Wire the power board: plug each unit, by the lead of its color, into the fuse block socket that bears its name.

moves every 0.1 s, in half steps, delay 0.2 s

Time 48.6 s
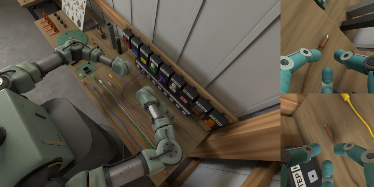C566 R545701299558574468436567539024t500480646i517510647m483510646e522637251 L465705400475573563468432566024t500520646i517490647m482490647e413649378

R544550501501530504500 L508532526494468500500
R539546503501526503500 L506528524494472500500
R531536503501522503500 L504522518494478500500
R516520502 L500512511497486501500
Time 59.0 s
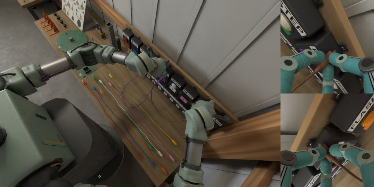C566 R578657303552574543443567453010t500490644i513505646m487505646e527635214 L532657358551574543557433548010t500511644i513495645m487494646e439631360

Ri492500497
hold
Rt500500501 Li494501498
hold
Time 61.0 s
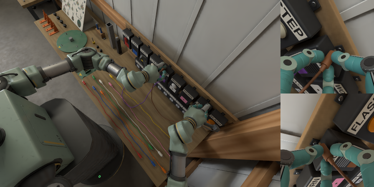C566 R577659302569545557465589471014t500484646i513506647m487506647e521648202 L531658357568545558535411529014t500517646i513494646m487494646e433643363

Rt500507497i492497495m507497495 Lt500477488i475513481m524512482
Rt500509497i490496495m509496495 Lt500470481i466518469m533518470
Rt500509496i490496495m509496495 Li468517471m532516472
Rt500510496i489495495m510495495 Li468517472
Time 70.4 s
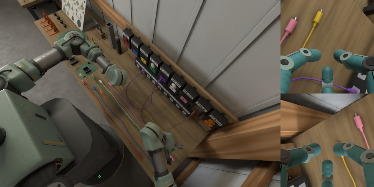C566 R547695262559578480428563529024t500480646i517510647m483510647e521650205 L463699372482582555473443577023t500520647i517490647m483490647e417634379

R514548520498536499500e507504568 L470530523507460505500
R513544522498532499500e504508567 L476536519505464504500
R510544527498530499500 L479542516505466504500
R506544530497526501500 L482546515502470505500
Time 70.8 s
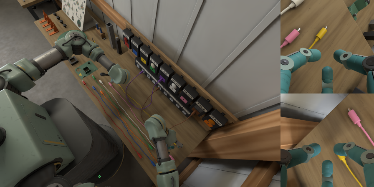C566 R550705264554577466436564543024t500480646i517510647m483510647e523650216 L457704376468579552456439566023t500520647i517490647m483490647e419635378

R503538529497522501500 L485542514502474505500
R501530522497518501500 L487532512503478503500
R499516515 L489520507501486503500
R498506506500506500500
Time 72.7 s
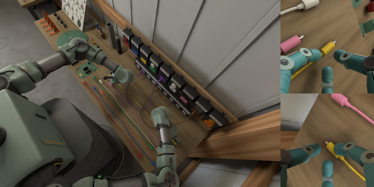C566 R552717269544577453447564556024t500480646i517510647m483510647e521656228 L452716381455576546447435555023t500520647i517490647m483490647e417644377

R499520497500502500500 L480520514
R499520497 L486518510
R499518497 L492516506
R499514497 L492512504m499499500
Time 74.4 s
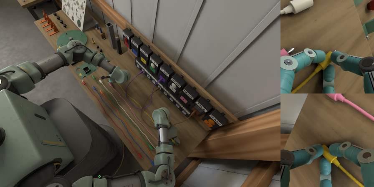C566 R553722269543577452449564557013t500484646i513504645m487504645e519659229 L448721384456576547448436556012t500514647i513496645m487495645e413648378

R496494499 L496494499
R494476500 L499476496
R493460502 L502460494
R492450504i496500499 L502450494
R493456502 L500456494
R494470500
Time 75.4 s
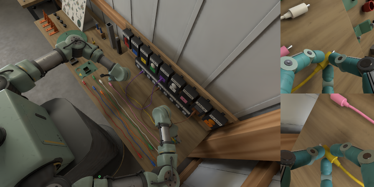C566 R552714270543577452448564557012t500487645i514506646m487505645e522654229 L449714383456577547448436556011t500511645i513494646m487494645e414641380

hold
R477470487t500502500i494499498m505499498e511470493 L481470483t500498499i494502497m506502498
R454444473e525428483 L462446463
R428428453i494498498m506499498e531400473 L438430442i493502497
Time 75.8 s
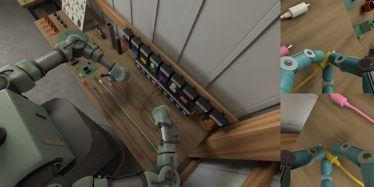C566 R552714270543577452448564557012t500487645i513506646m487505645e522653229 L449714383456576547448436556011t500511645i513494646m487494646e414640380

R408432435t500502499i494498498m506498498e527394465 L418434426m506502497
R395446420e518406466 L404444419
R390458414 L400454418499500502500
R392466415497500501500 L415460429499506502500e499460504
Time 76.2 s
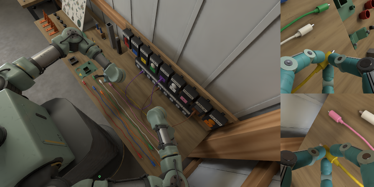C566 R541704262544577453449564557010t500489645i513506646m487505646e527636223 L439704374457577547448436556009t500510645i513495646m487494646e413627383

R403468427497496501500i493498497 L442460448499514502500
R433462457498486499500 L487456478500524500500
R467456492500476500500 L523450506500534500500
R504448531500466500500e502462513 L550448526500542500500
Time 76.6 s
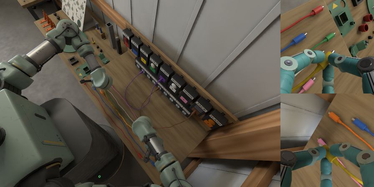C566 R525698249544577453448564556010t500489644i513505646m487505646e528626218 L427697363459577550451436559009t500510645i513495646m487494646e413620384

R529444555498458499500i494499497m507499497 L561446537502548501500
R543440570498452499500 L566446543502548501500m507501497e487478506
R548438574498450499500e500480500 L567442543502550501500e481476510
R550438575501450498500 L567442543502548501500e479484512
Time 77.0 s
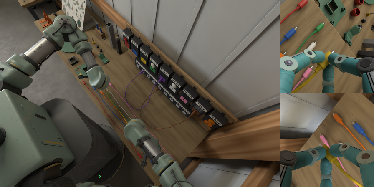C566 R526690254553576463438564544010t500489644i513505646m487505646e528620219 L435689367472576558466436569009t500510645i513495646m487494646e412615384

R550438575501450498500 L568444541503550499500e474492514
R546440578501450498500 L571444540503550499500e468506518
R543440581499450497500 L571444538501550498500i493501497e469512516
R537440586499450496500 L573444534500550500500e471516515
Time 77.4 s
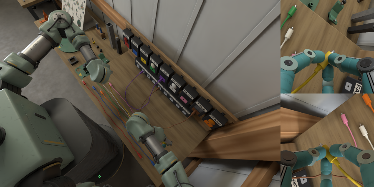C566 R534680268561576480428565524010t500489644i513505646m487505646e528620218 L448679374489576564487435575009t500510645i513495646m487494646e408612386

R531438592501450496500m506498497 L574442531503550499500
R522440599501452498500 L577442528503550499500
R515438605501452498500 L579442522503550499500
R508438613501452498500 L582440519503550499500
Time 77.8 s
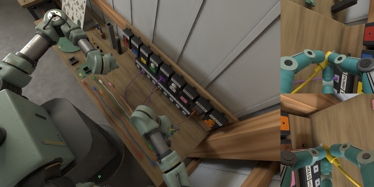C566 R541671283565576498424565503010t500489644i513505646m487505646e528624219 L461670380508576565509435575009t500510645i513495646m487494646e404615388

R502440620501452498500 L583440517503550499500
R496440624501452498500 L586440514503550499500
R493440627501452498500 L588440510503550499500
R493440627501452498500 L586442509503548499500
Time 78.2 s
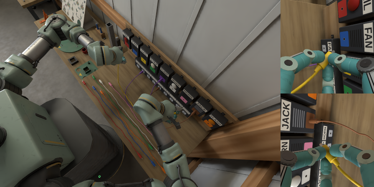C566 R543661303564576516427566483010t500489644i513505646m487505646e528625229 L476661384526575560529434569009t500510645i513495646m487494646e403622388

R495446621501454498500 L583444511503546499500
R505460604501460496500 L577462517503542499500
R518478585501466496500 L568480524503536499500
R533498563501472498500 L557502531503530499500
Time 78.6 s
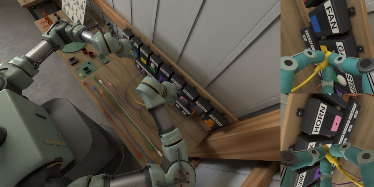C566 R542652325557575532434566464010t500489644i513505646m487505646e526626241 L491651386542575552547434558009t500510645i513495646m487494646e407626387

R539512546501478498500i494499498 L546512531501524498500e510540489
R530520528501484498500m507499497 L532520524500516500500
R518522515 L516520514500510500500
R507524505 L505522504
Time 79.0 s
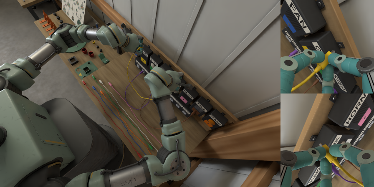C566 R547652336552575541441566454010t500489644i513505646m487505646e525630245 L502652391550575544556433549009t500510645i513495646m487494646e409631385

R500522500i493499497 L498524499
R497516497 L496516499501500498500
R497508497
Lt500500501
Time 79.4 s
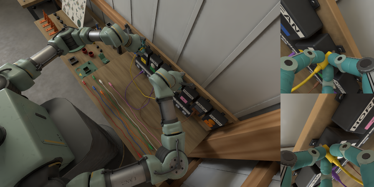C566 R549656337552574542443567452010t500489644i513506646m488505646e524633245 L503656393551575543557433548009t500510645i513494646m487494646e408634385

Li493500497
Lm508501497
Lt500499499
hold
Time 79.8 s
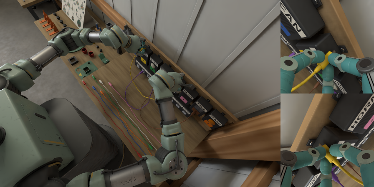C566 R549657337552574542443567453010t500489644i513505646m487505646e524633245 L503656392552574543557433548009t500510645i513495646m487494646e408635385

hold
hold
hold
hold
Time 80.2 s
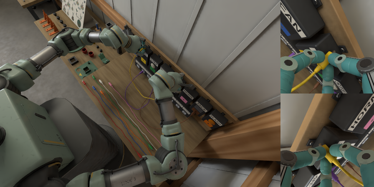C566 R549657337552574542443567453010t500489644i513505646m487505646e524633245 L503656393552574543557433548009t500510645i513494646m487494646e408635385

hold
hold
R497502497508500490500i496499499m504500499 L497502497508500490500i496500499m505501498
R495504496518500479500t500501500i499500500m501500500 L495506496517500481500t500499500i499500500m501500500
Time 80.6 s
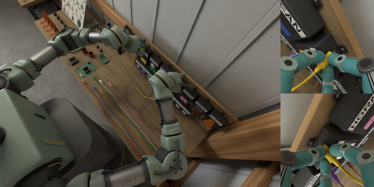C566 R549657337552574542443567453010t500489644i513505646m487505646e524633245 L503656393552574543557433548009t500510645i513495646m487494646e408635385

R493508495523502470500t500499500i501501500m499501500 L493510495525498471500t500501500i501499500m499499500
R491512495527502467500t500498500i501501500m498501500 L494512494527498467500t500503500i502499500m498498500
R493514495527504467500 L496514494527498467500
R494514498526502469500 L495514496526500469500i501499500
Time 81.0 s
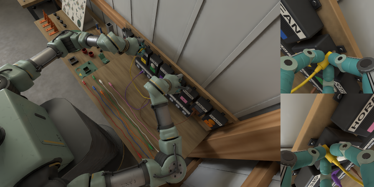C566 R548658337562561550453579461012t500488644i514506646m486505646e524639241 L503657392560561551547421539012t500512645i514494646m486494646e404641385

R494508498518502479500 L495510496518500479500
L497506497i500499500
R498502499 Lt500498499
R500502500501500498500 L500502500501500498500t500497499
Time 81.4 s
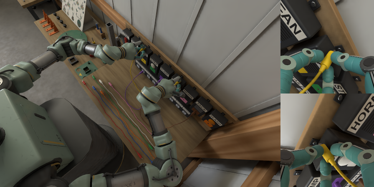C566 R548659337570546555464589472015t500485645i514506646m485506646e523646237 L502658392568546558535411530015t500515646i515494646m486493645e400648385

Rt500503499 Lt500496499i500499500
Rt500498501i496500501m503501501 Lt500502501i498499501m501500501
Rt500497501m504501501 Li497500501m502500501
Rm504500501 Lm502500501
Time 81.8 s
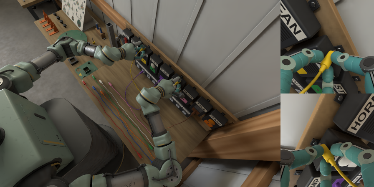C566 R548659337570545555465589472015t500485645i514506646m486506646e523646237 L502658392568545558534411529015t500515646i514493646m486493645e400648385

R499502502t500506498i493497496m506498497 Li497501501m503501501
Ri491497494m508497495 Lt500494498i493503497m507503497
Rt500509497i489495494m510496494 L502500501t500482491i479511486m520511486
R500500500i489495494m510496495 Lt500472482i468517472m531517473
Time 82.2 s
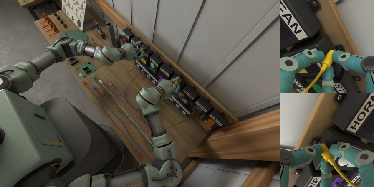C566 R548659337570545555465589472012t500484646i512505647m488505646e523647237 L502658392568545558534411529014t500517646i513494647m487494646e400648385

Rt500509496i488495494m511496495 Lt500471481i467518470m532517471
Rt500510495i487495493m512495494 Lt500473482i468517471
Ri486494492m513495493 Li468517472
R498500499t500511495i485493492m514494493
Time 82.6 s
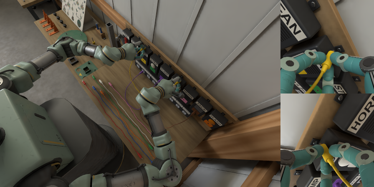C566 R548659337570545555465589472011t500485646i512505646m488505645e523646237 L502658392568545558534411529008t500513645i510495645m489495644e400648385

R498498499t500512494i484493491m515494491 L499498497
R496494499i483492490m516493491 L499494497
R488488492t500513493i482492489m517493490 L495488496
R476482483t500514493i481491489m518492490 L491484490
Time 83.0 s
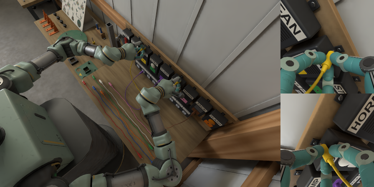C566 R548659337570545555465589472010t500486646i511505646m489505645e523646237 L502658392568545558534411529008t500513645i510495645m489495644e400648385

R451484465t500514493i480491488m519491489 L480482484
R428496453501498498500t500514493i479490487m520491488 L472486477
R411528451t500514492i478489485m521490486 L461492467501500498500
R410556460503498499500t500515492i477488485m522489485 L455500460
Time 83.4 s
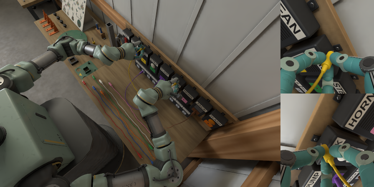C566 R544657334570545555465589472009t500488645i511506646m488505646e523646236 L501657391568545558534411529008t500513645i510495645m489495644e400648385

R413582469503500499500t500516491i476488484m523489484 L453512458503500497500
R417594477i476487483m524488484 L460528462
R425602484501500498500t500517490i475487482m525488482 L469548468
R438606490501498496500i474486481m526488482 L478560473501502498500
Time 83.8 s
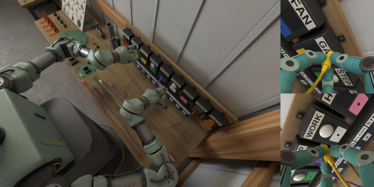C566 R527669326570544557466590473009t500488645i511506646m489505645e519658233 L493658384569543558533410528008t500513645i510495645m489495644e396651385

R460610499t500518489i473486480m527487481 L485564478503502497500
R481614506t500519488i472486479m528487479 L492562482
R502618513503498499500t500520488i471485478 L498556489
R517618519503498499500i470485477m529486478 L506550496
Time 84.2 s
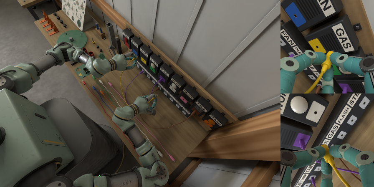C566 R520688326570542557467591473008t500488645i511506646m489505645e513669232 L490669380570542558532409527008t500513645i510495645m489495644e392658384

R530606523t500521487i469484476m530485477 L511544504
R537584528i469484474m531485475e497504520 L514540507501500498500
R543562534t500522486i469482474m530483475e503494529 L517536512
R546544538t500523485i468482473m531483474e504488536 L516532514
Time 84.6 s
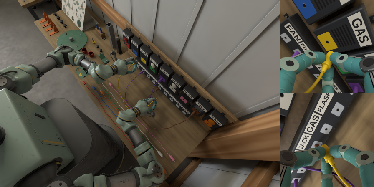C566 R524706330570541558468591474008t500489644i511506646m489506645e511673232 L492677380570541558532409526008t500513645i510495645m489495644e392662382

R546528538t500524484i467482471m532483472 L514526514
R541520534500500500500 L511522510
R527510520t500525483i466481469m533482470 L507514505
R511504510
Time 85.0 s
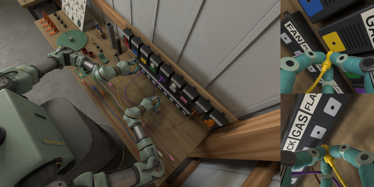C566 R532713336570541558468591474008t500489644i511506646m489505645e511671237 L495683383570541558531409526008t500513645i510495645m489495644e392663381

hold
hold
hold
R499498497
hold
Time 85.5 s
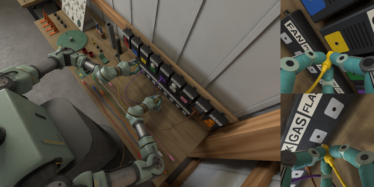C566 R533714338570541558468591474008t500489644i511506646m489505645e511671238 L496684383570541558531409526008t500513645i510495645m489495644e392663381

R507496505 L505496504
R519494513497500501500 L516496514503496497500
R527492520497500503500 L524494521
R527494520 L526496522
R523496519 L523496519
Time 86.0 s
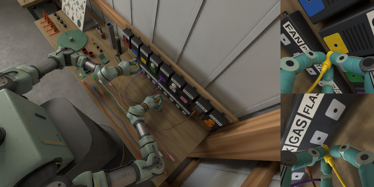C566 R536713340570542558468591473008t500489644i511506646m489505645e512669240 L498683385570540560530408526008t500513645i510495645m489495644e394663381

R520496516 L518498515
R518496515 L516496514
R522498516 L517498517t500475484i467517471
R524498517 L519498517
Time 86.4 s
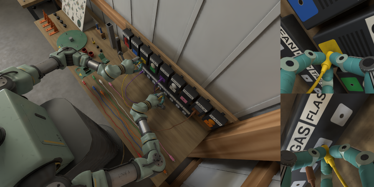C566 R538713342569543558467590472007t500490644i510506645m489505645e512668242 L501683387570539560530408526008t500512644i510495645m490494644e396662381

hold
hold
hold
hold
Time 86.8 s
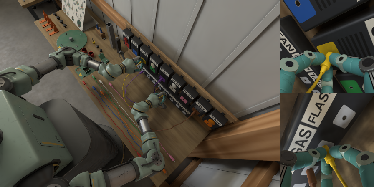C566 R540713343569543558467590472007t500490643i510507645m489506645e512667243 L502683388570539560530408526008t500511644i510494645m489494644e397661381

hold
R505498504 L502498505
R498496499t500523484i466480470m533482471 L496498499t500481489i475515480m525515481
R497496497t500516490i475485480m525486481 Lt500493497i490506495m510506495
Rt500500499i493496495m507497495 L496496499t500501500i500499500m500499500
Rt500489503i508504501m493505501 Lt500502499i501499500m499499500
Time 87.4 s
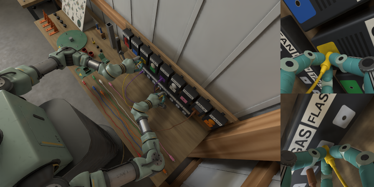C566 R540713343569543558467590472007t500490644i510506645m489505645e512667243 L502683388570539560530408526008t500512644i510494645m489494644e396662381

Rt500487503i510506501m491507502 Lt500503500i502498500m498499500
Rt500487503i510506501m490507502 Lt500503500i503498500m497498500
Rt500493501i506503501m494504501 Lt500507501i507496500m495497500
Rt500494502i501501501m498501501 Lt500507502i506497501m494497501
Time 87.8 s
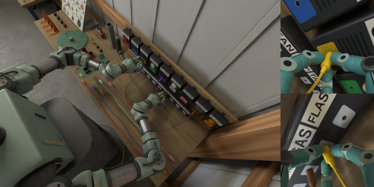C566 R540713343569543558467590472023t500482645i517510646m483510646e512667243 L502683389570539560530408526014t500515644i512492645m487492645e396662381

Rt500495502m501499500 Li505498501
Rt500495502m501499500 L499498497
R497496497t500495502 L495496496
R482488485t500495502 L481488483t500501501
